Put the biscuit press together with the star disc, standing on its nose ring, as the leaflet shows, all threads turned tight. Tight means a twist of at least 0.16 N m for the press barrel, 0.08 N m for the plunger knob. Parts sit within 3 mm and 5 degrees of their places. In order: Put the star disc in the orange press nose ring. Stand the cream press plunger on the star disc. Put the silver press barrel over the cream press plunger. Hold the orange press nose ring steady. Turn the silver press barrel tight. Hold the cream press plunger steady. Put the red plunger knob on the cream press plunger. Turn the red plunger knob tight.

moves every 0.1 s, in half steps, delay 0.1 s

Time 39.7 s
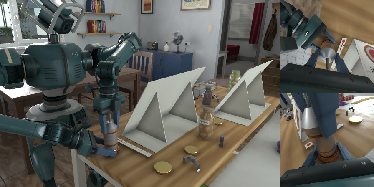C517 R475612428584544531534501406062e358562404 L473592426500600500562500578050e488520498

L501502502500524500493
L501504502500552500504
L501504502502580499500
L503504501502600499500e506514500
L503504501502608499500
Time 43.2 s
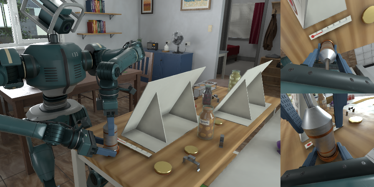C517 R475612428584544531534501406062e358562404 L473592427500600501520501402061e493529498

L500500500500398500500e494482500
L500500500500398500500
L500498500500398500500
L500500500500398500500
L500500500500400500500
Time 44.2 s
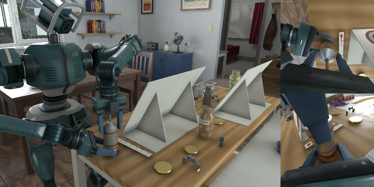C517 R475612428584544531534501406062e358562404 L473592427500600501580500560061e489522498

L500500500500478500500
hold
L500500500500502500485
hold
hold
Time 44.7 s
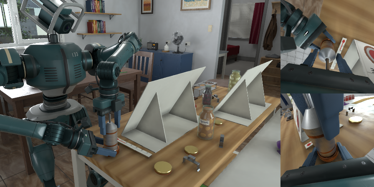C517 R475612428584544531534501406062e358562404 L473592426500600501562500579058e488520498

hold
L501500502500500500492
hold
hold
L500502500502524499500
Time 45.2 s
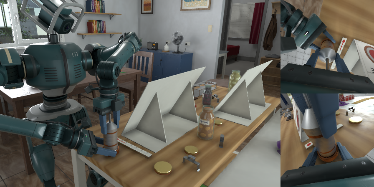C517 R475612428584544531534500406062e358562404 L473592426500600500562500579051e488520498

L500504500502552499500
L501504502500578500500
L501504502500596500500
L503504501500604500500
L503504501502604499500
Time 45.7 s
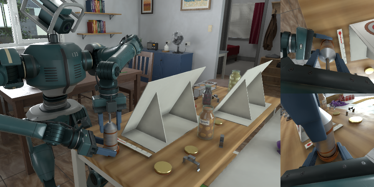C517 R475612428584544531534501406062e358562404 L473592426500600500597500526051e490523498

L503504501502604499500
L503504501502604499500
L503504501500606500500
L503504501500606500500e505508502
L503506501500604500500
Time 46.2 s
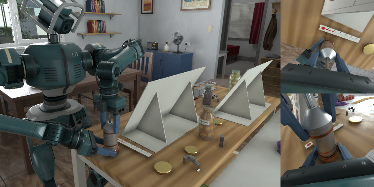C517 R475612428584544531534501406062e358562404 L473592426500600500575500434051e492527498

L503506501502606499500
L503506501502606499500
L505506502500604500500
L505506502500592500500
L504506501502576499500
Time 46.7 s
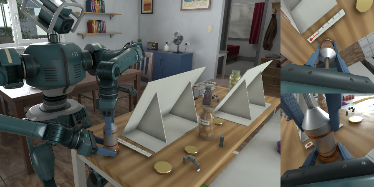C517 R475612428584544531534501406062e358562404 L472592426500600500497500400051e493530498

L504506501501568497500
L504506501501566497500
L504506501502566499500
L504506501502566499500
L504506501501566497500
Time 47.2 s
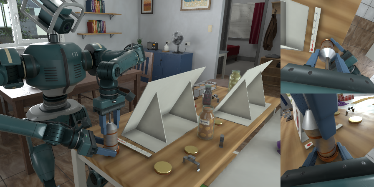C517 R476612428584544531534501406062e358562404 L473592426499600500432500427051e494533498

L503506501501566497500
L503504501502568499506e498498501
L503504501502566499504
L503502501499542498500
hold
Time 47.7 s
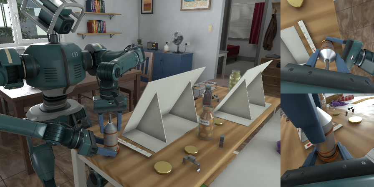C517 R476612428585544530534501406062e358562403 L473593426499600501403499475050e494533498

L503502501
hold
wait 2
L503502501502500499511
hold
hold
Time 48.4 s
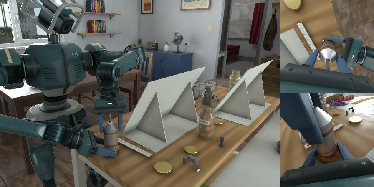C517 R476612428584544531534501406062e358562404 L473593427500600501402500478060e494534498

hold
L500500500500476500500
L500500500500432500500
L499498498500400500500
L499498498500390500500
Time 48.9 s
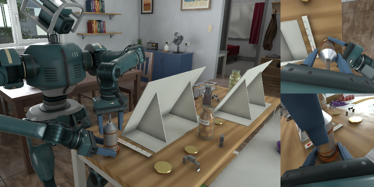C517 R476612428584544531534501406062e358562404 L473593427500600501415500448061e494533498

L500500500500388500500
L500500500500388500500
L500500500500390500500
L500500500500390500500e496484499
L500500500500388500500
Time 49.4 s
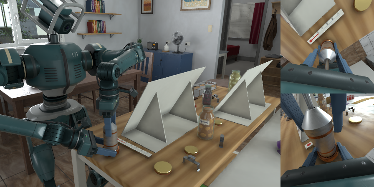C517 R475612428584544531534501406062e358562404 L473593427500600500503500400061e493531498

L498500501500390500500
L498500501500390500500
L500500500500390500500e494484500
L499500498500390500500
L500498500500390500500
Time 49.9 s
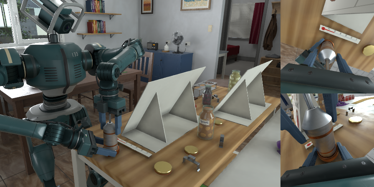C517 R475612428584544531534501406062e358562404 L473593427500600501588500452061e492527498

L500498500500390500500
L500500500500390500500
L500500500500390500500e489480500
L500500500500388500500
L500500500500416500500
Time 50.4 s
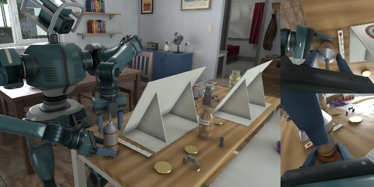C517 R475612428584544531534501406062e358562404 L473593427500600501586499551061e490523498

L500500500500458500500
L500500500
hold
L500500500500500500485
hold
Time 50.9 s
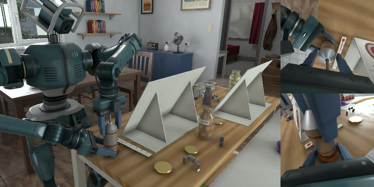C517 R475612428584544531534501406062e358562404 L473593427500600501568499574059e489521498

hold
L502500499500502500492
L502500499500514500500
L502502499500536500500
L501502502500562500500
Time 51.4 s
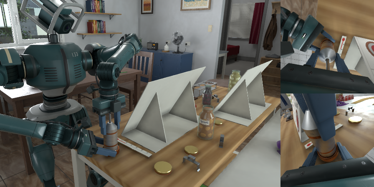C517 R476612428585544530533501406062e358562403 L473593426500600500572500569051e489522497

L501502502502586499500
L501504502502600499500
L501504502502604499500
L501504502500606500500
L503502501500606500504e505508502
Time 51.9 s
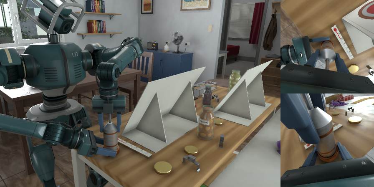C517 R476612427585544530533501406061e358561403 L473593426500600501600500494050e491525498

L503502501500608500500
L502502499500606500500
L500502500500604500500
L499502498500606500500
L497502499500606500500
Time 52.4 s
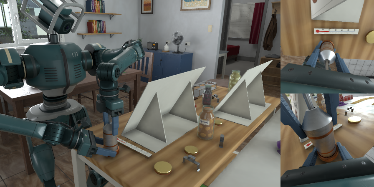C517 R475612427585544530533501406061e358561403 L473593427501600501552500414051e492528498

L498502501501604502500
L498502501501598502500
L499502503500582500505
L499502503502574499500
L499502503502570499492
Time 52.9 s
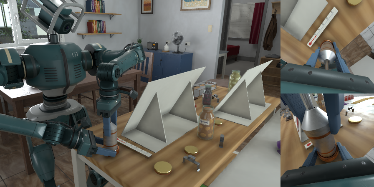C517 R475612428585544530533500406061e358561403 L473593426500600500476500403051e493532498

L499502503503568501500e501502502
L499502504503570501500
L499502504502570499500
L501502504502568499504
L501502504502568499500
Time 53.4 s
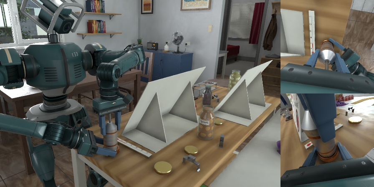C517 R475612428585544530533500406061e358561403 L473593426500600500420500440051e494533498

L501502504501568497500
L503502501501552497500
L503502503502526499500
L503502501502510499500
hold
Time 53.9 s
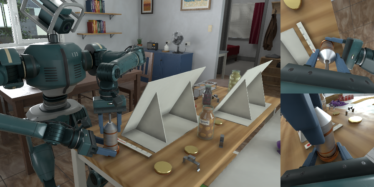C517 R476612428585544530533501406061e358561403 L473593426499600500403499477051e494535498

L503502501
R497500499500498500521 L503502501499502498514
hold
hold
hold
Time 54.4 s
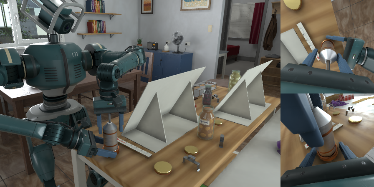C517 R475612428584544531534501406079e358562403 L473594426500600500402500478065e494535498

hold
hold
R492494496 L500488500
R476484492 L500470500
R466474489 L500456506
R466468489 L503454514500496500500
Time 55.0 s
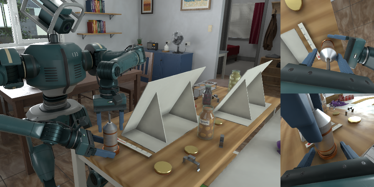C517 R473610426584544531534501406082e355561403 L473591426500600500402500478065e494533498

R474460492502498495500 L507458527503492501491
R482450496505494485500 L511462538501490502500
R484440497507490478474 L519466548500488500500e529470545
R486428496510488473500 L527470558500484500500e534474554
R487424494513488470500 L537474568500478500500
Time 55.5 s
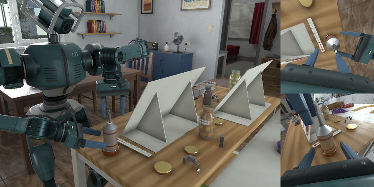C517 R466598424587535535538501407080e344563404 L476580435500600500404500471056e499526506

R491426493513490470500 L548480576500474500500
R493436492510492475500 L558484579502470499500
R497448492507494485500 L564490584503468501500
R501466496506496492500 L565494583503468501500
L568496584500468500500e526500592
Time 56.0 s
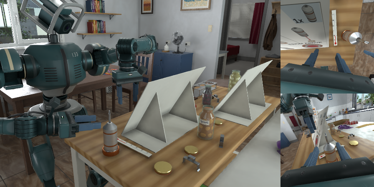C517 R464580422589511545545500411056e340572407 L489574455500600500415500448056e510524527

R500498500 L569496582500466500500e519500591
L569496582502466499500
L571498581502468499500
L569500582502468499500
L569500582502468499500
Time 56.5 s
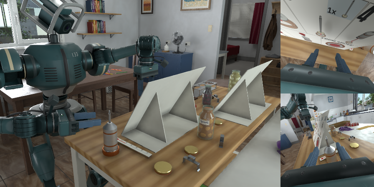C517 R464578422588509546546501411056e340573407 L507573478500600500435500424056e515526552

L569500582500468500500
L569500582500466500500e491516577
L571502581502466499500
L571502581502466499500
L569504582502468499500
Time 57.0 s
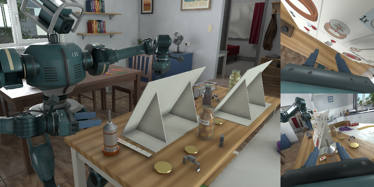C517 R464578422588509546546501411056e340573407 L526574500500600500461500408056e514532573

L569504582501468497500
L571504581499466498500
L570508579500464500500
L572512578502464499500
L572516570502466499500
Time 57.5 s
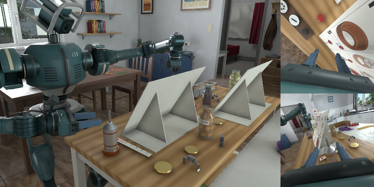C517 R464578422588509546546501411056e340573407 L545575522500600500492500400056e510538586

L568522561500464500500
L565532547500464500500
L562544531501464497500
L553554511501468497500e510496480
L545560495501474497500e513496472
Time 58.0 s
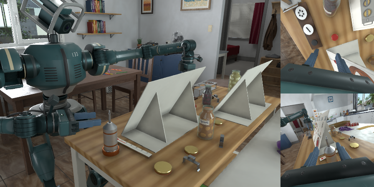C517 R464578422588509546546501411056e340573407 L563582537499600500526501403056e510541587

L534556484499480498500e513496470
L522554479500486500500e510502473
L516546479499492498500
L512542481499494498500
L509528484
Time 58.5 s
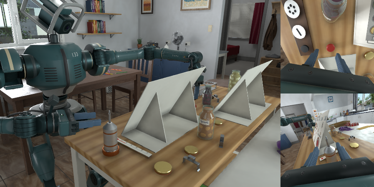C517 R464578422588509546546501411056e340573407 L572597534500600501543501409056e513541580

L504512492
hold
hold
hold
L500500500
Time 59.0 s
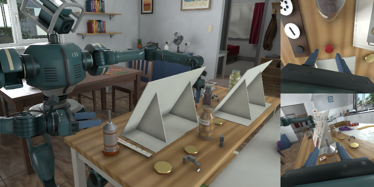C517 R464578422588509546546501411056e340573407 L573601532500600501544500410056e514541578

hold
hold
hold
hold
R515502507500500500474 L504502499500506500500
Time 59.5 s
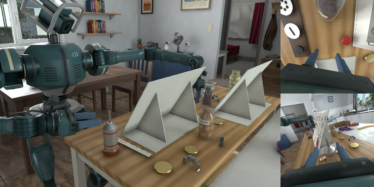C517 R464578422588509546546501411056e340573407 L573601532500600501544500410056e514541578

R533506516 L509506497500512500500
R543508521 L513514495500518500500
R543506519e538496495 L515520495500520500500
R539506520e537496496 L513526493500516500500
R533506516 L509532495500512500500
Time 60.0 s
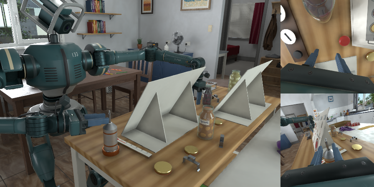C517 R472579426588509546546501411030e348573407 L575604531500600500533500406056e515542575

R519504510 L506534498
L502530499500502500500
R500500500 L500516500
hold
hold
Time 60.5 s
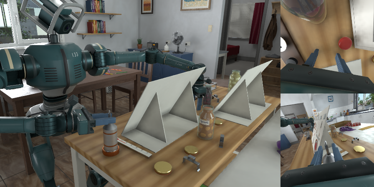C517 R476580428588509546546501411030e352574407 L577611530500600501527501404056e516544572

R500500500500500500470 L500500500500500500460
L500500500500500500460
L500500500500500500460
L500500500500500500460
hold
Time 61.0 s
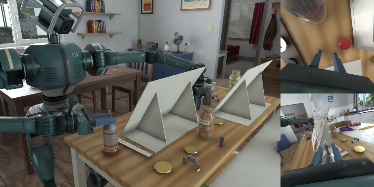C517 R476580428588509546546501411030e352574407 L577611530500600500527500404032e516544572

hold
hold
hold
hold
hold
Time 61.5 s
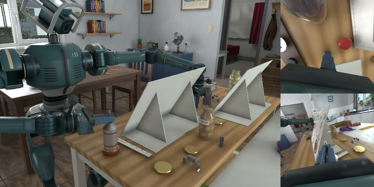C517 R476580428588509546546501411007e352574407 L577611530500600500527500404000e516544572

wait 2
L501492502500506500540
L502484506500514500540
L505476507500522500540
L510474505500528500540
L516474503500532500534
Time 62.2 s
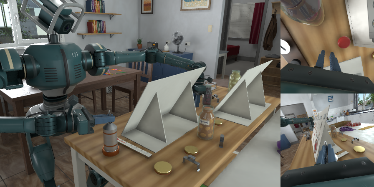C517 R476580428588509546546501411007e352574407 L577609531500600500520500402018e515543573

L519478500501532502500
L521482499500530500500
L520486497500528500500
L516488498502522499500
L510492499502516499500
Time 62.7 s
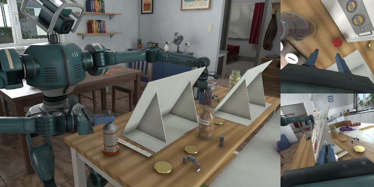C517 R476580428588509546546501411007e352574407 L582602532500600500489500401056e517542567

L506496500
L502500499500502500500
hold
hold
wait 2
L499500503 B499500499
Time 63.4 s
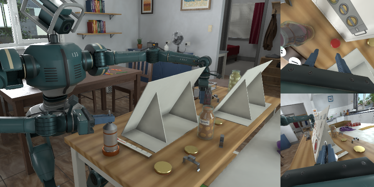C517 R476580428588509546546501411007e352574407 L584601531500600501482501402056e517542565

L496500508500498500500 B499502497
R503500501500496500500 L493498515500496500500 B500505493
R506500504500494500500 L488500521500496500500 B500508489
R506500504500494500500 L485502524500494500500 B500510486
R504500505498494501500 L482500528500494500500 B499512483
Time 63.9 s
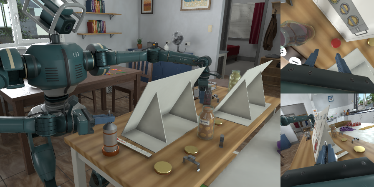C517 R476580428588509546546501411007e352574409 L584601532500600501482501402056e518542568

R506500504500494500500 L480498533500492500500 B499513481
R508500506500492500500 L477500536500492500500 B499514480
R508500506500492500500 L477500538500492500500 B500515479
R508500506500492500500 L479500535501492502500 B500515479
R506500504500492500500 L479500535501492502500 B499515480
